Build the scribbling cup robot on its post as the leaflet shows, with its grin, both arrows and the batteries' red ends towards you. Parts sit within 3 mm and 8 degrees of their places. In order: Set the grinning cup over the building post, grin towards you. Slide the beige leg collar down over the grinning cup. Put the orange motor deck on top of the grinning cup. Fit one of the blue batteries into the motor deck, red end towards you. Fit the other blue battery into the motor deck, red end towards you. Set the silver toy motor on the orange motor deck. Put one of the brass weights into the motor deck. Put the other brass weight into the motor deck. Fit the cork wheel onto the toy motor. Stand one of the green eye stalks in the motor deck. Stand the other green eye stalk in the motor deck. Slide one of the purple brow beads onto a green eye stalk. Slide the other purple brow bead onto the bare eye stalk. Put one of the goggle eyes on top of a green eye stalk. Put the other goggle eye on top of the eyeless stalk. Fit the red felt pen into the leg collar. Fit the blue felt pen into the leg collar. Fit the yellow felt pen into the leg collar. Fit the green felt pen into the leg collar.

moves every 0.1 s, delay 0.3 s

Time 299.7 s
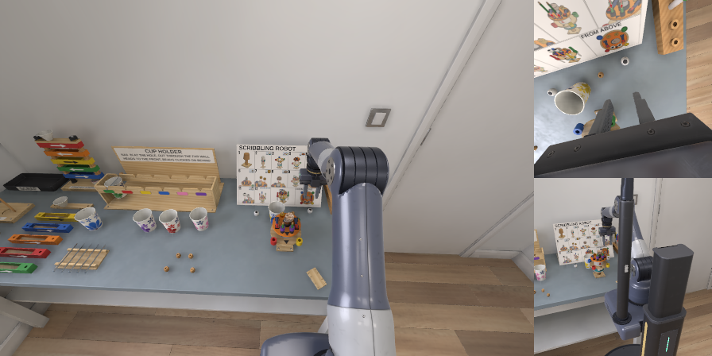C540 R547664411499600497600500496038e542568334

R505538507502500499500
R502528502
R500518500501500500500
R500508499
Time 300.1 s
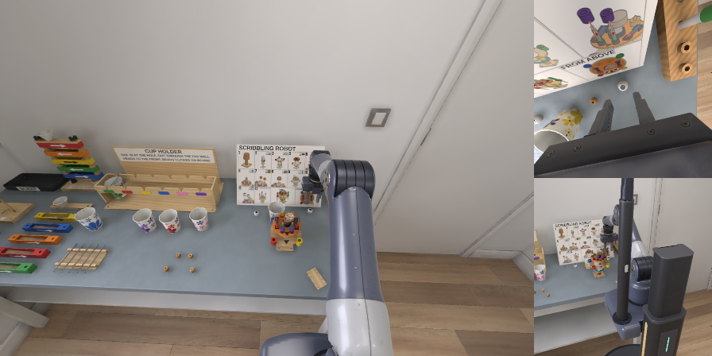C540 R550682416500600499600500496038e544581342

R500502499
hold
hold
hold
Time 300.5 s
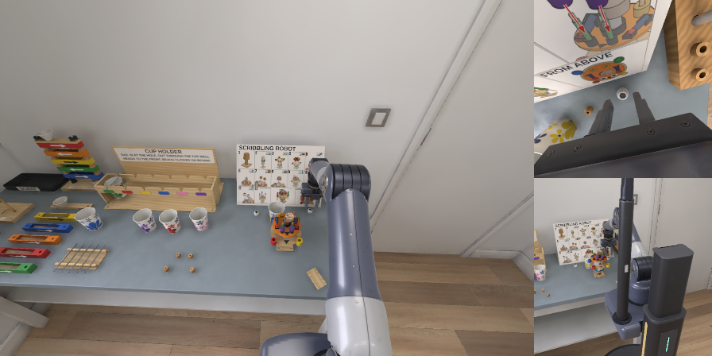C540 R550685416500600500600500496038e544584343

R500506499
R500513499
R500518499
R500519499
R500515499
R500508499
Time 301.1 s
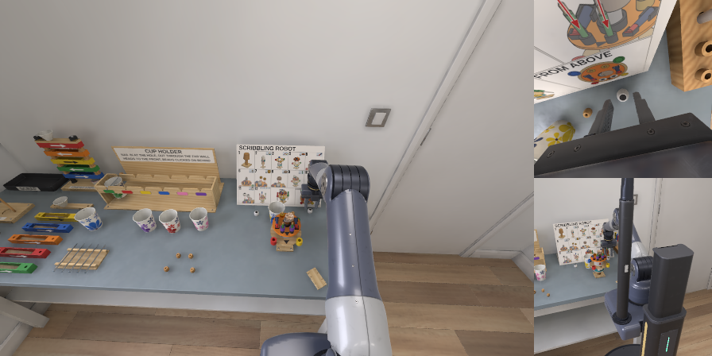C540 R550689416500600500600500496038e544586345

hold
hold
R500499499500500500462
hold
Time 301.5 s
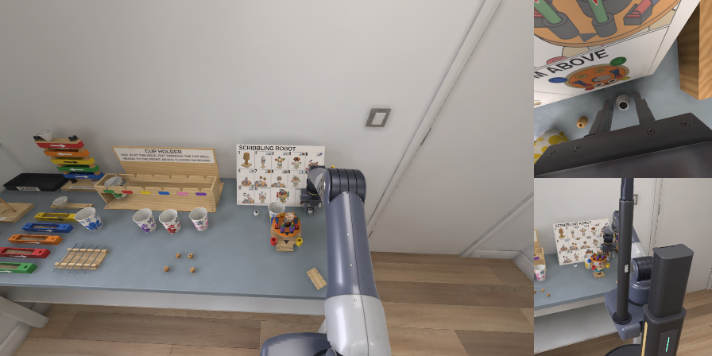C540 R550695416500600500600500496038e544589346

hold
hold
hold
hold
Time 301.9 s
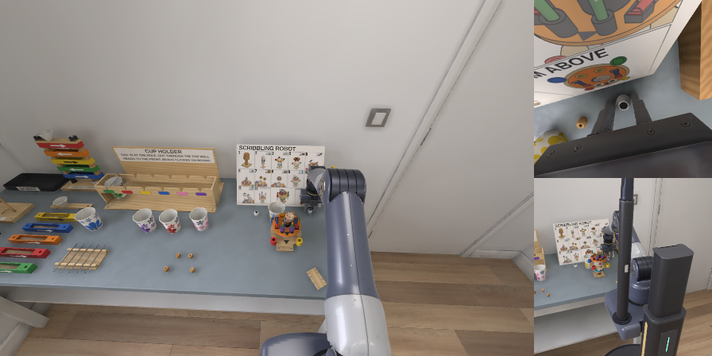C540 R550695416500600500600500496023e544589346

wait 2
R501492499
R501483499
R500470498
R498459496
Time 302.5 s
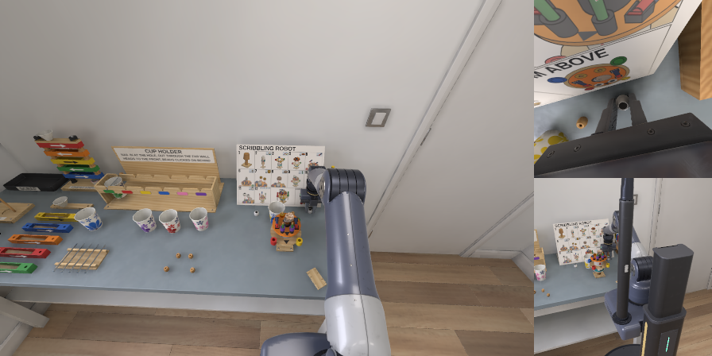C540 R550694416500600500600500496023e544588345

R494451492
R490451486
R484454478
R479460470
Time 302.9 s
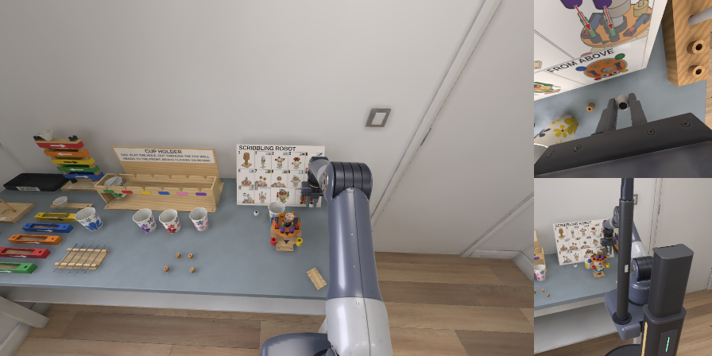C540 R549678415500600500600500496023e543578340

R475467465
R472469462
R472471462
R472472462
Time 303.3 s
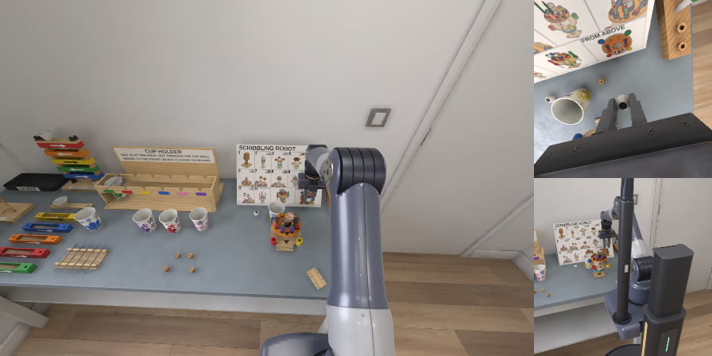C540 R539659401500600500600500496023e539561328

R472472461
R472471461
R472471462499500501500
R473474463
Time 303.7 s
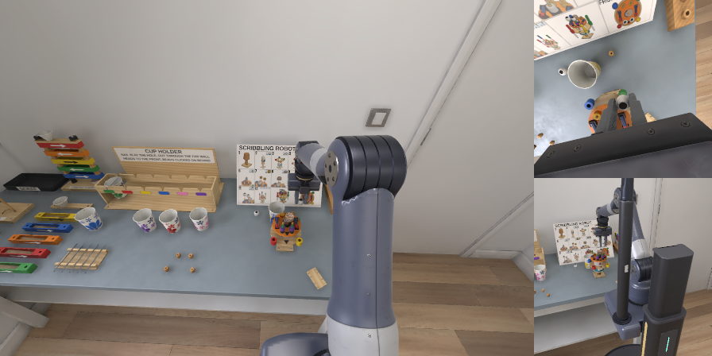C540 R526646385500600500600500496023e534548313

R476483467
R480494472
R486509481
R492520489
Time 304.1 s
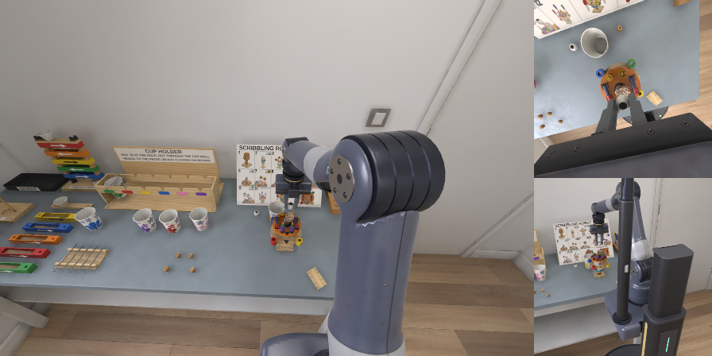C540 R516638372500600500600500496023e531540298

R497518495
R500510499
R501504500
hold
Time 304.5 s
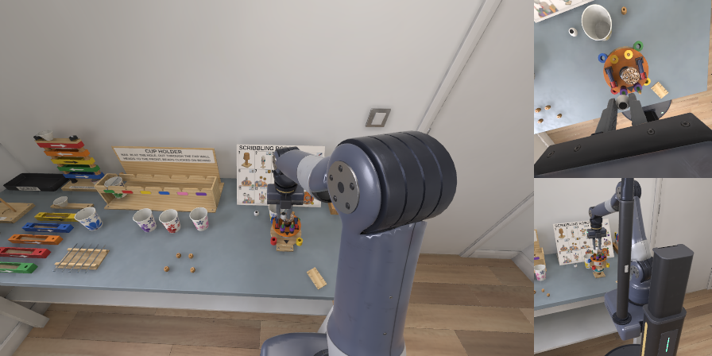C540 R512644366500600499600500496023e529539297

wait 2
R501500497
R501501496501500500500
R501502496
R501502497
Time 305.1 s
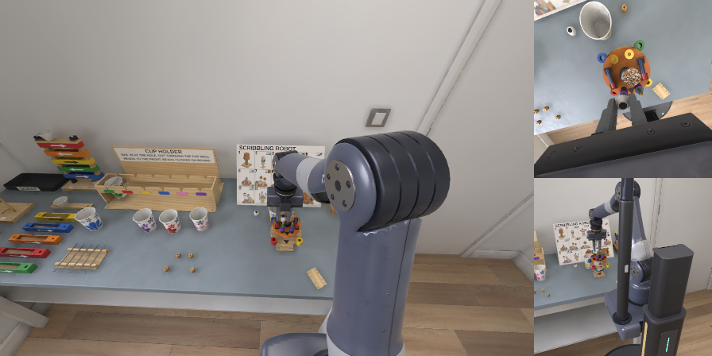C540 R512645366500600499600500496023e529540297

R501502498
R501502499
R501503499
hold
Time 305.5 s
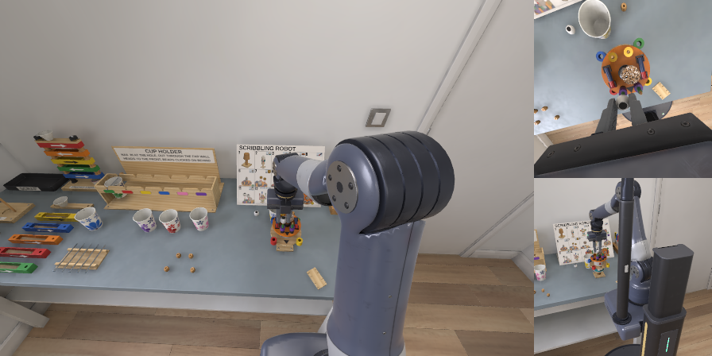C540 R512646365500600500600500496023e529539297

R500502500
R500502500
hold
R501500499
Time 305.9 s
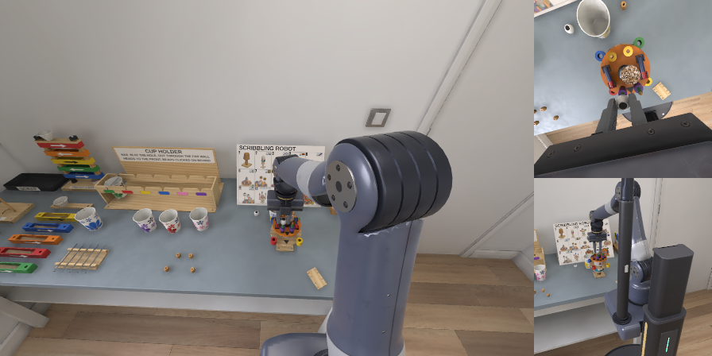C540 R512647365500600500600500496023e529540297

hold
hold
R501501500
hold
